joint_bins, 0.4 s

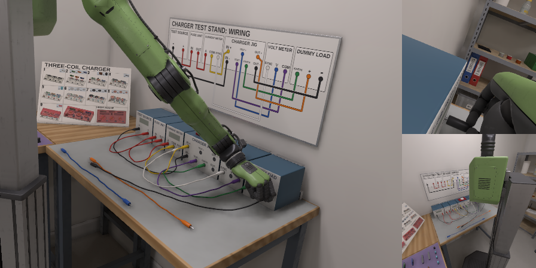R joints -15 46 47 -62 139, 117 -718 34, 0 -36 -93, -69 -68 26, 0, tips 13 37 106, 19 53 109, 7 45 63, -10 43 56. Torso joints 920. Base. Camera -850 -570 536, 95 6 -31, 10 -99 11

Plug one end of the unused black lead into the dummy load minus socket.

132 129 124 129 126 0 128 128 128 128 128 128 128 128 128 128 128 128 128 128 128 128
